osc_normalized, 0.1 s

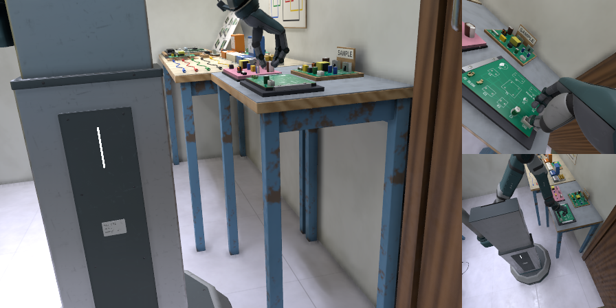R 85 -433 882, 3 1 -100, -2 -100 -1, 15, tips 15 32 124, 24 62 125, 7 62 125. Base. Camera -954 -69 993, 92 -22 -31, -25 -97 -6

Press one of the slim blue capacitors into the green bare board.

[0.000, 0.000, 0.000, 0.000, 0.000, 0.000, 0.69, 0.000, 0.000, 0.000, 0.000, 0.000, 0.000, 0.000, 0.000, 0.000, 0.103, 0.000, 0.000]
